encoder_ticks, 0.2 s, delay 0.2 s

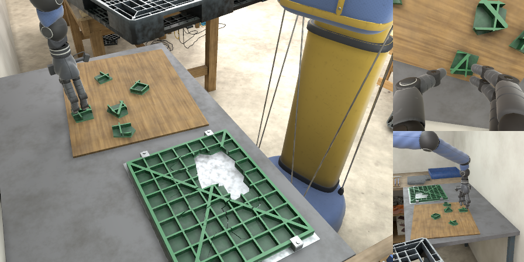R joints 88 54 -113 82 -65 2 40, 799 -527 65, 0 1 -100, 20 98 1, 54, tips 0 -39 176, 15 37 178, -15 37 178. Torso joints 872. Base. Camera 1216 430 754, -55 -52 -65, -68 73 0
3055,2658,758,2977,1306,2075,2508,54,0,-39,176,15,37,178,-15,37,178,872,0,0,2048

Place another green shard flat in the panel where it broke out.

3043,2653,760,2965,1314,2075,2508,53,0,-38,176,15,37,178,-15,36,178,872,0,0,2048
